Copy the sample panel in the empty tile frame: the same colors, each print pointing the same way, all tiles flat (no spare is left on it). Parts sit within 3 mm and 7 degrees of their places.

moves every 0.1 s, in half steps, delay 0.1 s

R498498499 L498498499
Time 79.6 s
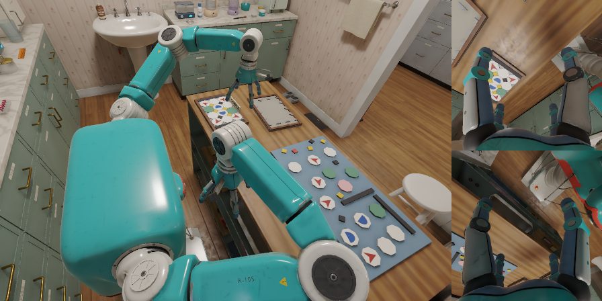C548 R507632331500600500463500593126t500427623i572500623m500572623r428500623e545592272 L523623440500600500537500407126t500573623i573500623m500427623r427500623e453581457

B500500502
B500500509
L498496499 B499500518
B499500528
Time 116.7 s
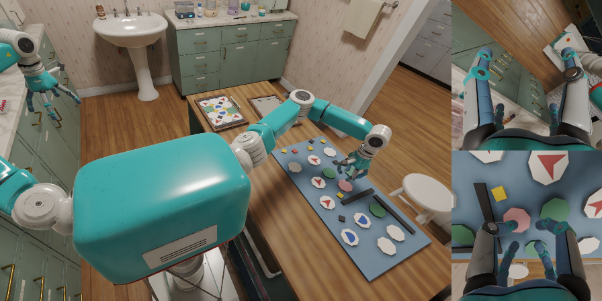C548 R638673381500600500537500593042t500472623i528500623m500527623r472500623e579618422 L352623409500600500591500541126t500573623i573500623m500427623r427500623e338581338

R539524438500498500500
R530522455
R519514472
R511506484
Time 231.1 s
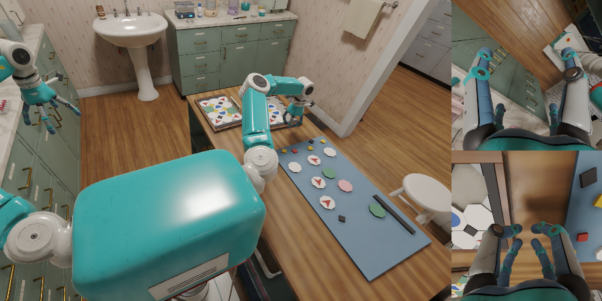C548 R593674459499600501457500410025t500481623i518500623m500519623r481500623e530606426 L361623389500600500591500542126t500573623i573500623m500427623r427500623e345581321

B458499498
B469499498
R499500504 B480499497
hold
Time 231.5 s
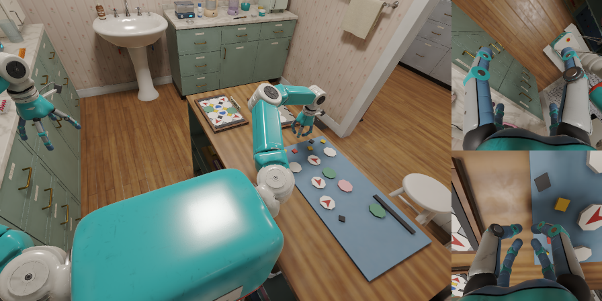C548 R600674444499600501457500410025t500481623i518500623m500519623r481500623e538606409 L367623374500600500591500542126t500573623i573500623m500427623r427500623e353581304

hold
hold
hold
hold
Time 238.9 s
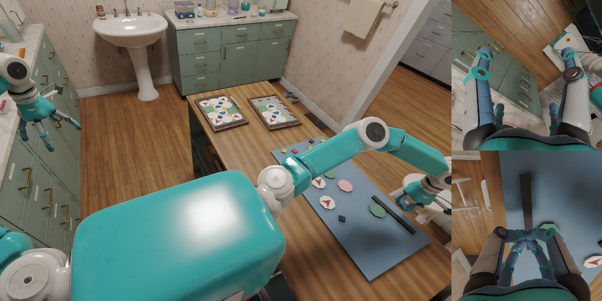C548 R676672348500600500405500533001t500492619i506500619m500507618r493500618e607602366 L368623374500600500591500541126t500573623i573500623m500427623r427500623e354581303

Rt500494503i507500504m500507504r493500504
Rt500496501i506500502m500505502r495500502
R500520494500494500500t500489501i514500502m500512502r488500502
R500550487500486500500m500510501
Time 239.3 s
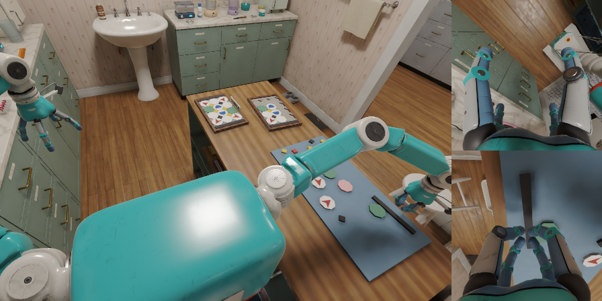C548 R676672348500600500405500532014t500486623i513500623m500514623r487500623e607602366 L368623374500600500591500541126t500573623i573500623m500427623r427500623e354581303

R499546489500488500500
R499518496
Rr498500500
hold
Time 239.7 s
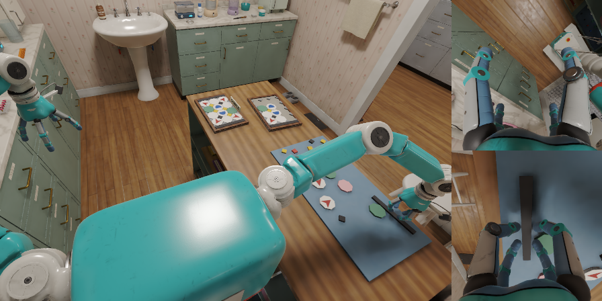C548 R675679346500600500403500526032t500477623i523500623m500522623r478500623e608603363 L368623374500600500591500541126t500573623i573500623m500427623r427500623e354581303

hold
R501504498
R501512498
R501514498
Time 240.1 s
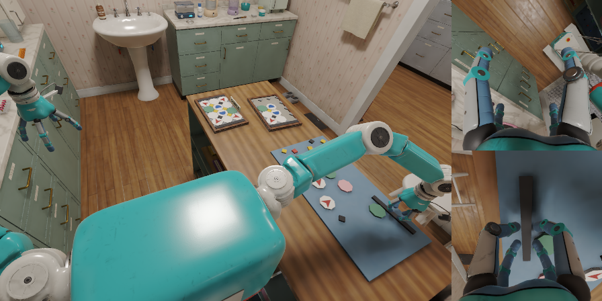C548 R675680346500600500403500526033t500477623i523500623m500523623r477500623e609603363 L368623374500600500591500541126t500573623i573500623m500427623r427500623e354581303

R501514498t500504500i496500500m500495500r505500500
R500510500t500510500i490500500m500494500
R500504500t500506500i495500500r505500500e500494492
Rt500505500i494500500m500494500r506500500
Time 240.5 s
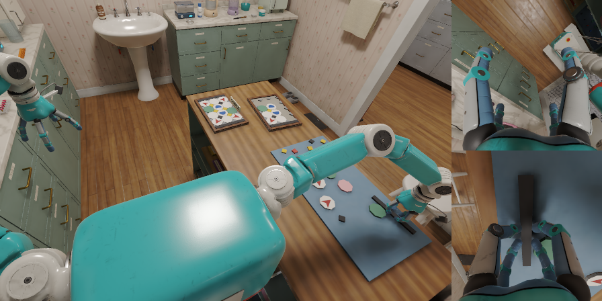C548 R675683346500600500403500526023t500482623i519500624m500519624r480500623e609603361 L368623374500600500591500541126t500573623i573500623m500427623r427500623e354581303

R500500500500498500500t500501500i499500500m500495500r506500500
R501500498t500504499i494500498m500495498r505500498
R501502498t500509495i487500493m500487493r513500493
Rt500513492i480500488m500480488r519500488
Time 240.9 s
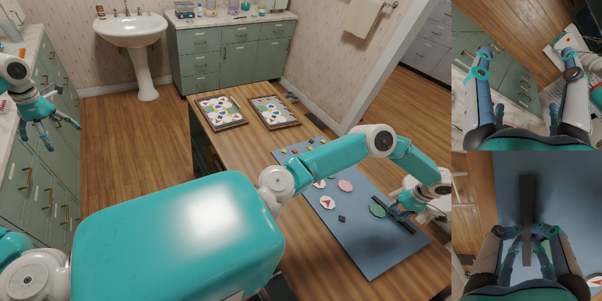C548 R675683346500600500403500525020t500484624i518500624m500518624r482500624e610602361 L368623374500600500591500541126t500573623i573500623m500427623r427500623e354581303

Rt500514492i478500488m500479488r521500488
R501502498
hold
hold
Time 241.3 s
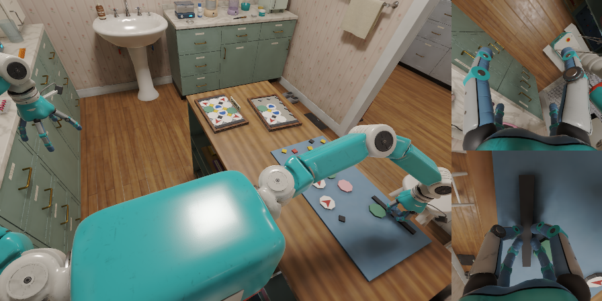C548 R675683346500600500403500525020t500484623i518500624m500518624r482500624e610602361 L368623374500600500591500541126t500573623i573500623m500427623r427500623e354581303

R501490498
R501478498
R500462500
R500452500
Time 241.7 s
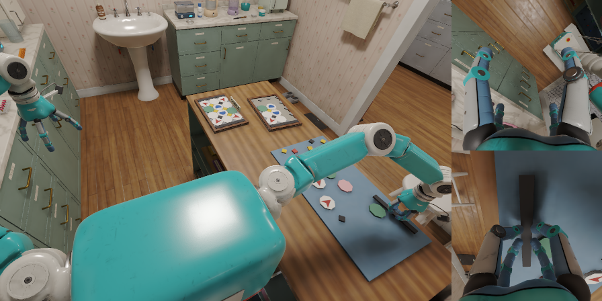C548 R675681346500600500403500525020t500484623i518500624m500518624r482500624e609602362 L368623374500600500591500541126t500573623i573500623m500427623r427500623e354581303

R500452500
R500458500
R501474498
hold
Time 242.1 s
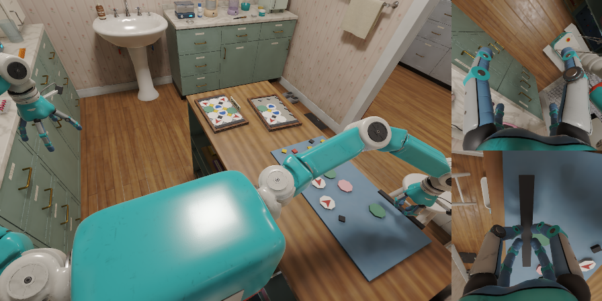C548 R675671346500600500403500525020t500484623i518500624m500518624r482500624e607601365 L368623374500600500591500541126t500573623i573500623m500427623r427500623e354581303

hold
hold
B502500500
B508500500
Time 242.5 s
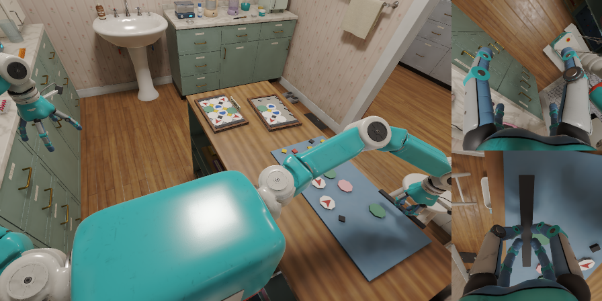C548 R675671346500600500403500525020t500484623i518500624m500518624r482500624e607601365 L368623374500600500591500541126t500573623i573500623m500427623r427500623e354581303

B517500500
B527500500
B535500500
B543500500
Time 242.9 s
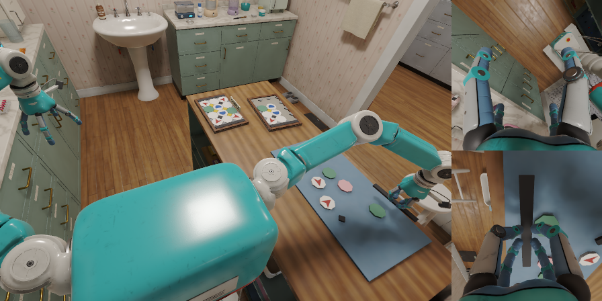C548 R671671355500600500403500525020t500484623i518500624m500518624r482500624e604601372 L364623382500600500591500541126t500573623i573500623m500427623r427500623e351581310

B550500500
B556500500
B561500500
B565500500
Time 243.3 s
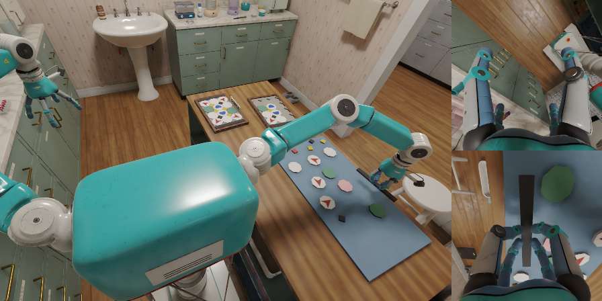C548 R662671376500600500403500525020t500484623i518500624m500518624r482500624e595601391 L355623403500600500591500541126t500573623i573500623m500427623r427500623e342581329

B568500500
B568500501
B568500501
B566500501
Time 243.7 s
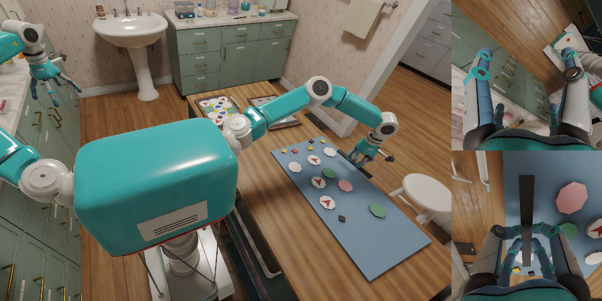C548 R650671403500600500403500525020t500484623i518500624m500518624r482500624e583601418 L343623430500600500591500541126t500573623i573500623m500427623r427500623e330581356

B562500501
B558500501
B554500501
B547500501
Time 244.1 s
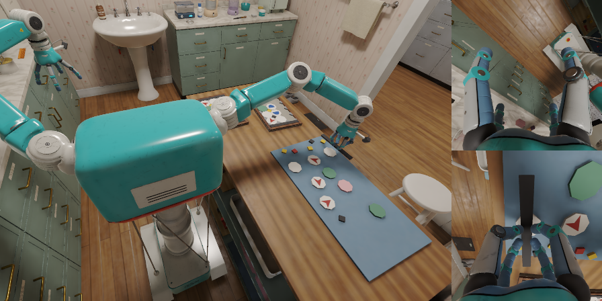C548 R639671427500600500403500525020t500484623i518500624m500518624r482500624e572601443 L332623455500600500591500541126t500573623i573500623m500427623r427500623e318581381

B539500501
B531500501
B522500501
B513500501
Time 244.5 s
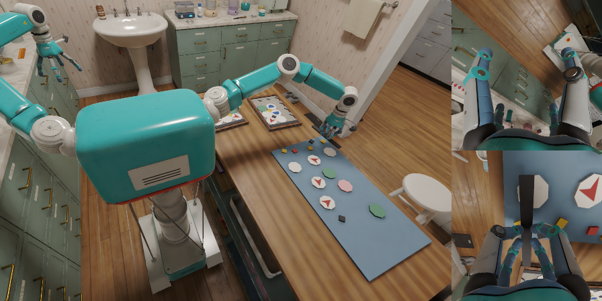C548 R632671442500600500403500525020t500484623i518500624m500518624r482500624e564601460 L325623469500600499591500541126t500573623i573500623m500427623r427500623e311581398

hold
R501498496
hold
hold
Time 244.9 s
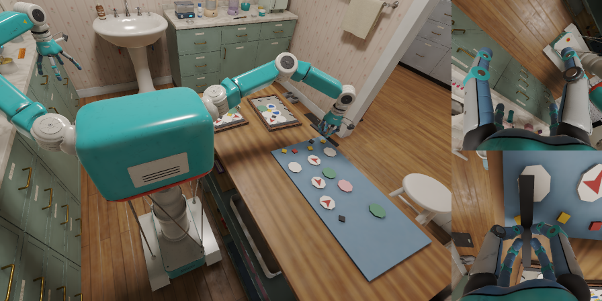C548 R631671444500600500403500525020t500484623i518500624m500518624r482500624e563601463 L324623471500600500591500541126t500573623i573500623m500427623r427500623e310581400

R489494517500490500500 B500500500
R476492533500480500500
R461494553500472500500
R452496569500468500500
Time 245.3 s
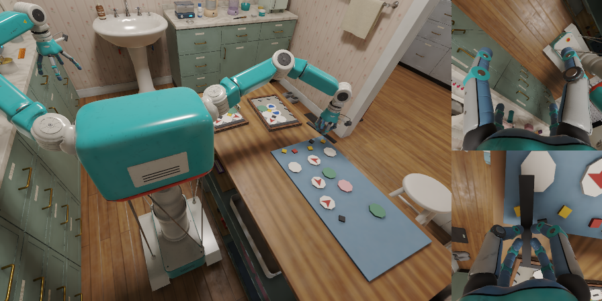C548 R627670449500600500401500515020t500484623i518500624m500518624r482500624e560600467 L324623471500600500591500541126t500573623i573500623m500427623r427500623e310581400

R445498580500466500500
R442498583500466500500
R442496585501468502500
R442496585501468502500
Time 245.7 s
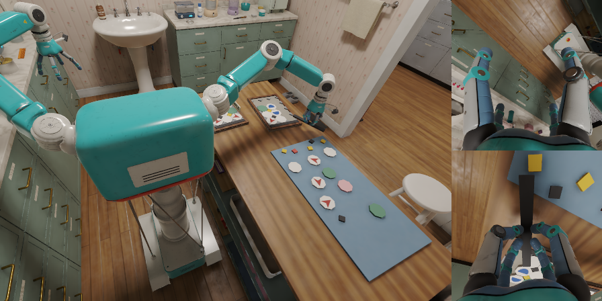C548 R615671468500600500401500489020t500484623i518500624m500518624r482500624e548597480 L324623471500600500591500541126t500573623i573500623m500427623r427500623e310581400

R444498584500466500500
R442498583500466500500
R442498583500466500500
R444498584500466500500
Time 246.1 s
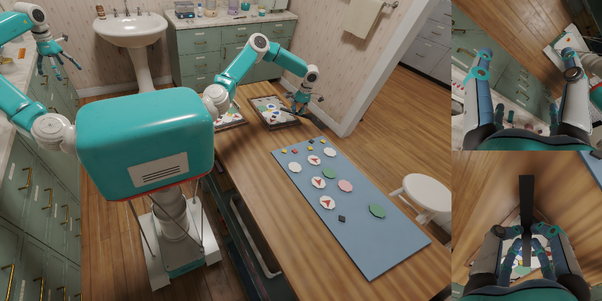C548 R603671487500600500407500464020t500484623i518500624m500518624r482500624e535594489 L324623471500600500591500541126t500573623i573500623m500427623r427500623e310581400

R442498583499468502500
R442496583499468502500
R442496583502466501500
R442498583502466501500
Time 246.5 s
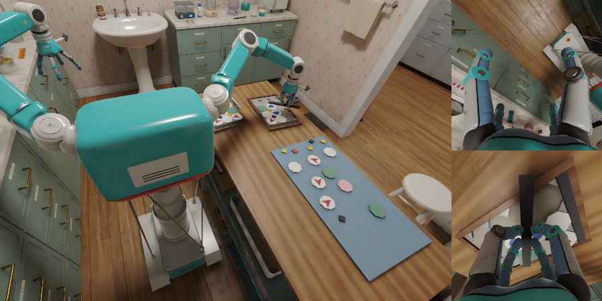C548 R590670506500600500419500442020t500484623i518500624m500518624r482500624e523592495 L324623471500600500591500541126t500573623i573500623m500427623r427500623e310581400

R444500586500468500500
R444504584500468500500
R446516578500466500500
R451526569500466500500
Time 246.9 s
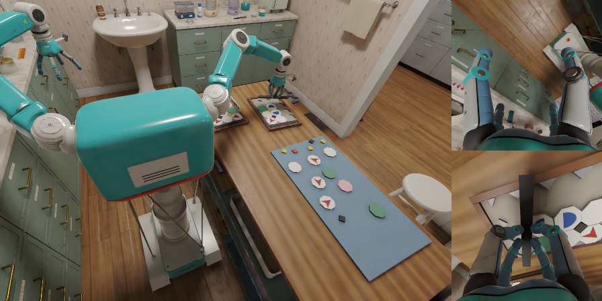C548 R577672525500600500436500423020t500484623i518500624m500518624r482500624e514594499 L324623471500600500591500541126t500573623i573500623m500427623r427500623e310581400

R463528556502470501500
R473522542502474501500
R483514524500480500500
R490506512500488500500
